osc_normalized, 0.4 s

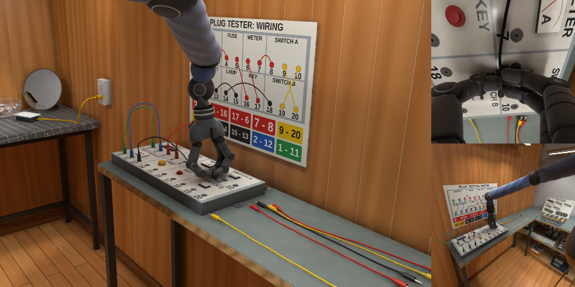R 858 -51 49, 7 -14 -99, 100 6 6, 0, tips 0 -13 158, 15 6 160, -15 12 160. Base. Camera 244 -1148 546, 47 83 -30, 87 -49 1

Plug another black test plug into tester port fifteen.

[-0.002, 0.001, 0.215, 0.000, 0.000, 0.000, 1.00, 0.000, 0.000, 0.000, 0.000, 0.000, 0.000, 0.000, 0.000, 0.000, 0.000, 0.000, 0.000]
